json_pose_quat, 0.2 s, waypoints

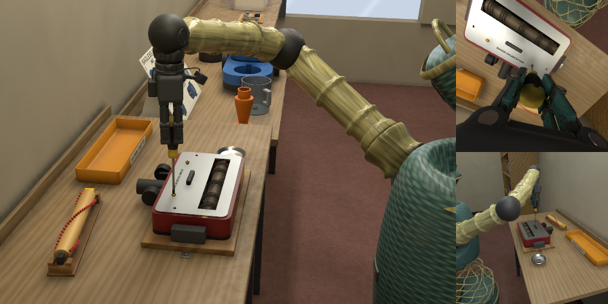R 684 -116 203, 0 1 -100, -21 98 1, 31. Camera 432 1051 744, 9 -89 -44, -99 -11 2
{"arm": {"position": [0.684, -0.116, 0.203], "rotation": [0.001, 0.106, -0.994, -0.003], "gripper": 0.031}}

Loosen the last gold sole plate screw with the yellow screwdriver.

{"arm": {"position": [0.684, -0.117, 0.208], "rotation": [0.002, 0.108, -0.994, -0.004], "gripper": 0.021}}
